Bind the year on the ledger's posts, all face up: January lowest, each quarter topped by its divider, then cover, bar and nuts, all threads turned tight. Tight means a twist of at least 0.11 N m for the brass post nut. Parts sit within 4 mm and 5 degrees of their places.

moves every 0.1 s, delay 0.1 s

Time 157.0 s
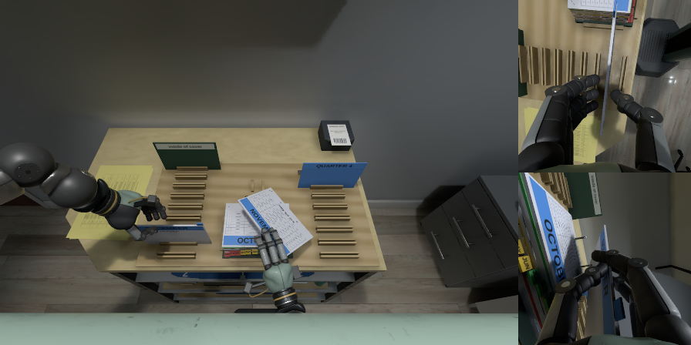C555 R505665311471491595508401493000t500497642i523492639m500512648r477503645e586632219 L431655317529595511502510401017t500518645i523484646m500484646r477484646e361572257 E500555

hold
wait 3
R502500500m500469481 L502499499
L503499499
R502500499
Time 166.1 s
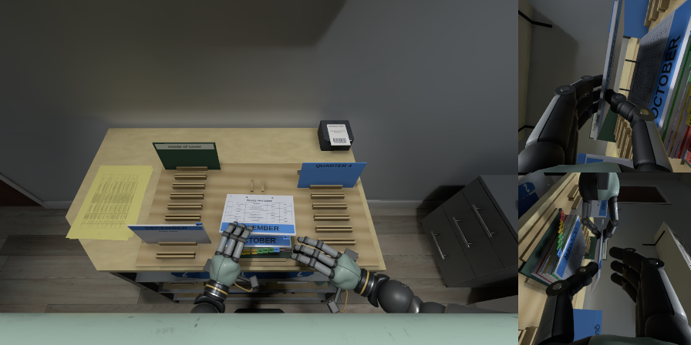C555 R529658297412508547490401499017t500482645i523516646m500517647r477516646e636591241 L490663314534497594510599500000t500507644i523493647m500493647r477492646e404628225 E500555

R526502538478503493500 L499504498
R522499543479504492500 L498502499502498501500t500471482m500521489
R520497546479506492500
R520496547479507492500 L499500499
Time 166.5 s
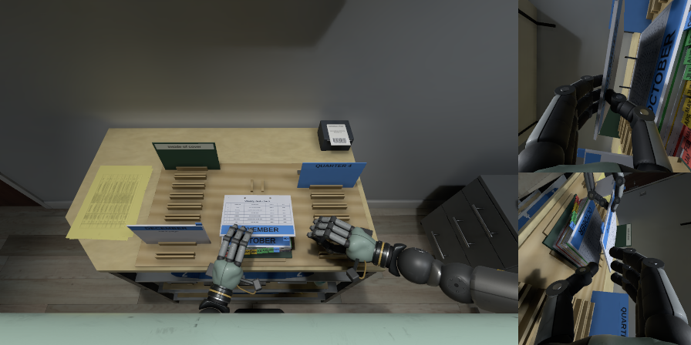C555 R541660312416533543480408533017t500482645i523516646m500517647r477516646e641580245 L490665313531493595507600505000t500507644i523493647m500493647r477492646e408630223 E500555

R520494547480508492500
R519492546480510492500
R518491544479511491500e495497526
R518490543479511490500
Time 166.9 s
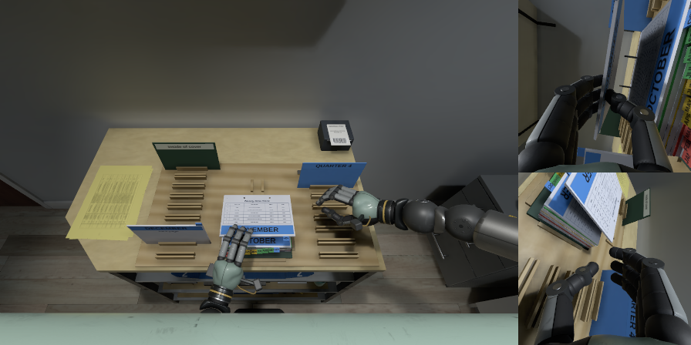C555 R551659333427555539477425562017t500482645i523516646m500517647r477516646e641577252 L490665313530493595506600505000t500507644i523493647m500493647r477492646e408630223 E500555

R518489540480512490500
R517488538480514490500
R516487534481514490500
R515486531482514489500
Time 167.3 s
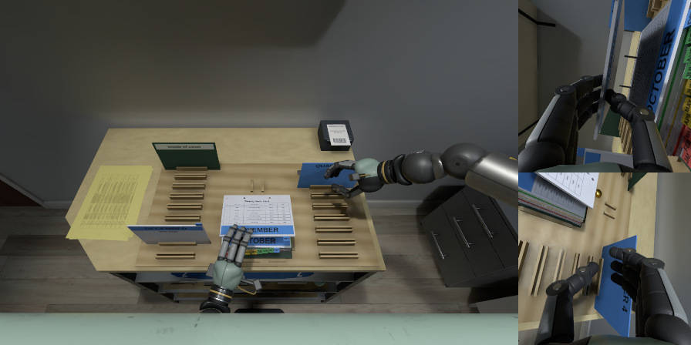C555 R560655351443576531482451585017t500482645i523516646m500517647r477516646e636577267 L490666313530493595506600505000t500507644i523493647m500493647r477492646e408630223 E500555

R514487527482514489500
R512488525483514489500
R508492519484512489500
R505499511487509490500e475487535
